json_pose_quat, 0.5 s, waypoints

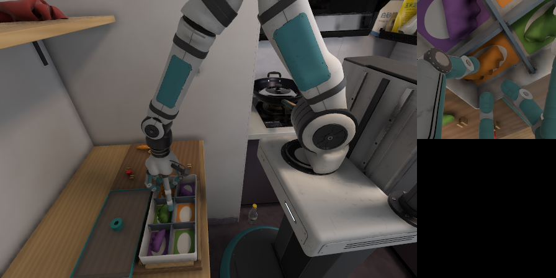R 490 -109 73, 9 -1 -100, 99 -6 9, 37, tips 0 -27 146, 99 -33 140, 16 22 146, -15 21 146, -101 -33 139. Base. Camera 366 363 598, -7 -81 -59, -99 11 -3
{"arm": {"position": [0.490, -0.109, 0.073], "rotation": [0.032, 0.728, 0.684, 0.029], "gripper": 0.037, "thumb": [0.000, -0.027, 0.146], "index": [0.099, -0.033, 0.140], "middle": [0.016, 0.022, 0.146], "ring": [-0.015, 0.021, 0.146], "little": [-0.101, -0.033, 0.139]}, "base": [0.000, 0.000, 0.000]}

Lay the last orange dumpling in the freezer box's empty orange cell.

{"arm": {"position": [0.526, -0.189, 0.094], "rotation": [0.016, 0.868, 0.496, 0.027], "gripper": 0.045, "thumb": [0.000, -0.031, 0.147], "index": [0.112, -0.037, 0.130], "middle": [0.018, 0.025, 0.147], "ring": [-0.018, 0.025, 0.147], "little": [-0.112, -0.036, 0.130]}}
